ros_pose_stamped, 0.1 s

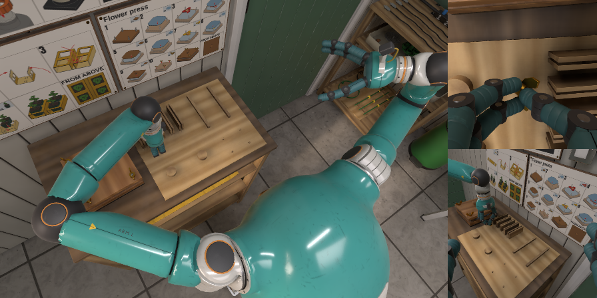R 317 -218 389, 66 67 -34, 74 -65 15, 126, tips 0 -75 146, 12 74 147, -12 74 147. L 496 193 66, 7 -2 -100, 99 -9 8, 0, tips 0 6 144, 12 -9 146, -12 -5 145. Base. Camera 83 292 892, 32 -31 -89, -54 -84 10
right_pose: {position: {x: 0.3171, y: -0.2175, z: 0.3893}, orientation: {x: -0.727, y: -0.376, z: -0.547, w: 0.177}}
right_gripper: {position: 0.1261}
right_thumb: {thumb_x: 0.0000, thumb_y: -0.0749, thumb_z: 0.1456}
right_index: {index_x: 0.0115, index_y: 0.0736, index_z: 0.1467}
right_middle: {middle_x: -0.0115, middle_y: 0.0736, middle_z: 0.1467}
left_pose: {position: {x: 0.4965, y: 0.1933, z: 0.0662}, orientation: {x: 0.739, y: 0.672, z: 0.022, w: 0.031}}
left_gripper: {position: 0.0000}
left_thumb: {thumb_x: 0.0000, thumb_y: 0.0056, thumb_z: 0.1437}
left_index: {index_x: 0.0115, index_y: -0.0088, index_z: 0.1459}
left_middle: {middle_x: -0.0115, middle_y: -0.0047, middle_z: 0.1451}
base: {forward: 0.0000, left: 0.0000, turn_left: 0.000}

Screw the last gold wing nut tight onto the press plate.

right_pose: {position: {x: 0.3171, y: -0.2175, z: 0.3903}, orientation: {x: -0.727, y: -0.376, z: -0.547, w: 0.177}}
left_pose: {position: {x: 0.4875, y: 0.1928, z: 0.0511}, orientation: {x: 0.764, y: 0.640, z: 0.051, w: 0.068}}
left_thumb: {thumb_x: 0.0000, thumb_y: 0.0030, thumb_z: 0.1428}
left_index: {index_x: 0.0115, index_y: -0.0069, index_z: 0.1452}
left_middle: {middle_x: -0.0115, middle_y: -0.0033, middle_z: 0.1445}
base: {forward: -0.0001, left: 0.0000, turn_left: 0.000}
